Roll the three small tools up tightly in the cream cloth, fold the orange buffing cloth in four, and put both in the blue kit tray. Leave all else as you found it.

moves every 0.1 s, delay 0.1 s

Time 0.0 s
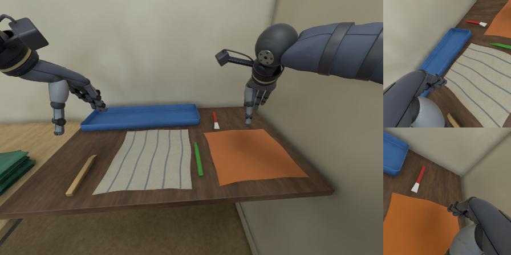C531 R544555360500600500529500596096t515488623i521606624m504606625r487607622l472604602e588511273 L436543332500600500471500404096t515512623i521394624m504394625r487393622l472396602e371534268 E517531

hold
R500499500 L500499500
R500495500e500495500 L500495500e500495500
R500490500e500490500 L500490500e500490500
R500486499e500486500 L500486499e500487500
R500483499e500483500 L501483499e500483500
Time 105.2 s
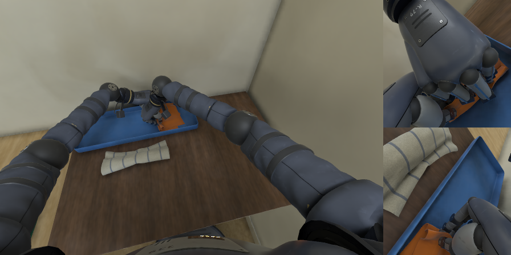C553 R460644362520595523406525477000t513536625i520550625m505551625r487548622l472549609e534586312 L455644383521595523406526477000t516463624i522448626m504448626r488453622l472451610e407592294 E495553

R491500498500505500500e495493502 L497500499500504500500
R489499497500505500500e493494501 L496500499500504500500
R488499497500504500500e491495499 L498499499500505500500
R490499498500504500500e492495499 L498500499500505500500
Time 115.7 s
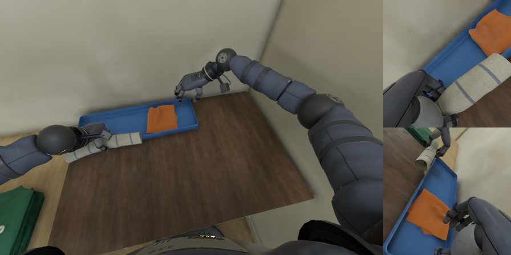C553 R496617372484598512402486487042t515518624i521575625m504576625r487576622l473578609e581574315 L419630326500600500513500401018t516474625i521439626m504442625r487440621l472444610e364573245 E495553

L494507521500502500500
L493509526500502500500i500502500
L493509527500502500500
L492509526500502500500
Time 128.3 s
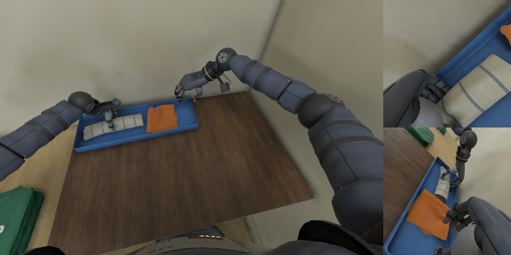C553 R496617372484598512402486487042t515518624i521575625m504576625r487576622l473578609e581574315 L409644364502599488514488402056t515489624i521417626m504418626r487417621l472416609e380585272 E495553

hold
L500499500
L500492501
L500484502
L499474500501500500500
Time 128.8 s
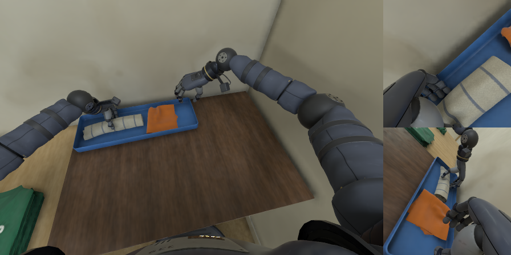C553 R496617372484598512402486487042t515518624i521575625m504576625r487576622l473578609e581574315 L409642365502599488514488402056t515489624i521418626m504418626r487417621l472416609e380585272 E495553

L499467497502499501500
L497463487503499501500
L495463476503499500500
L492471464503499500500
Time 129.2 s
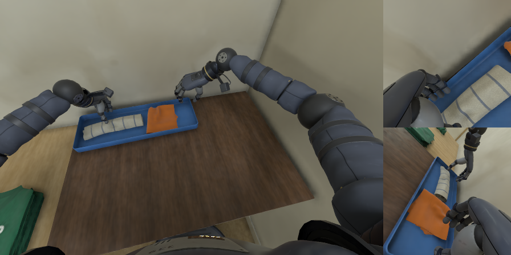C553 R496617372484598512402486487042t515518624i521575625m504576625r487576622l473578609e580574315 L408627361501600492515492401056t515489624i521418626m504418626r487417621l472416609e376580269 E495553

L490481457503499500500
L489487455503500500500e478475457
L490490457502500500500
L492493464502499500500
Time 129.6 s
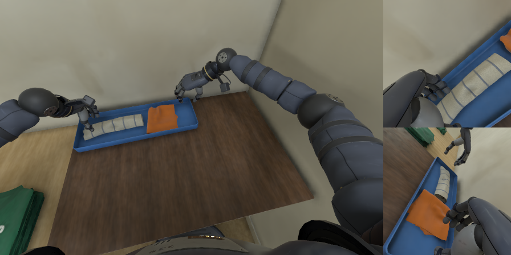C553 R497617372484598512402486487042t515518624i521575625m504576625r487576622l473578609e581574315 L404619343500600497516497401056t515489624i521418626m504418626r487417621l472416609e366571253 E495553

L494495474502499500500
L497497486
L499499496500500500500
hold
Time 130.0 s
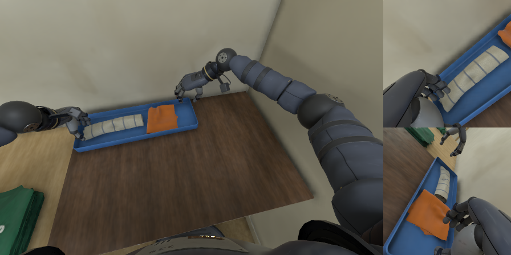C553 R496617372484598512402486487042t515518624i521575625m504576625r487576622l473578609e580574315 L401617333500600500517500401056t515489624i521418626m504418626r487417621l472416609e362563241 E495553

hold
hold
hold
hold
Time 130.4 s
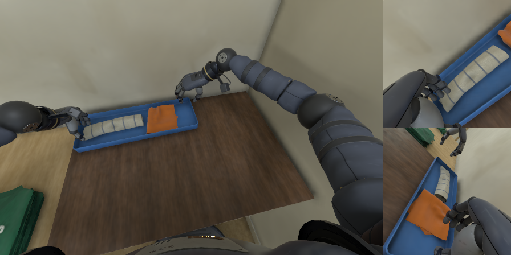C553 R496617372484598512402486487042t515518624i521575625m504576625r487576622l473578609e581574315 L401617333500600500517500401056t515489624i521418626m504418626r487417621l472416609e362563241 E495553

hold
hold
hold
hold
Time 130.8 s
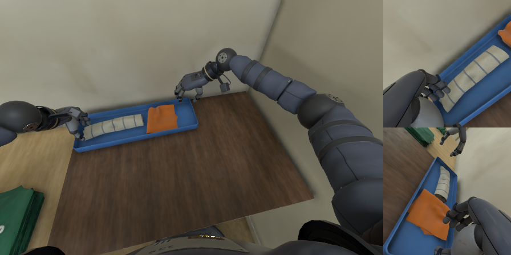C553 R496617372484598512402486487042t515518624i521575625m504576625r487576622l473578609e581574315 L401617333500600500517500401056t515489624i521418626m504418626r487417621l472416609e362563241 E495553

hold
hold
hold
hold
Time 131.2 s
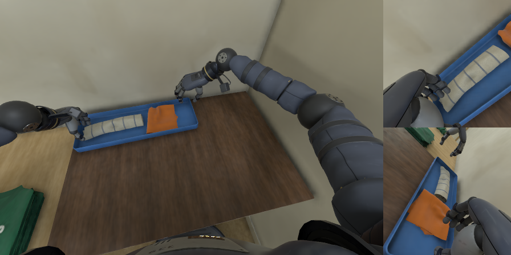C553 R496617372484598512402486487042t515518624i521575625m504576625r487576622l473578609e581574315 L401617334500600500517500401056t515489624i521418626m504418626r487417621l472416609e362563241 E495553

done
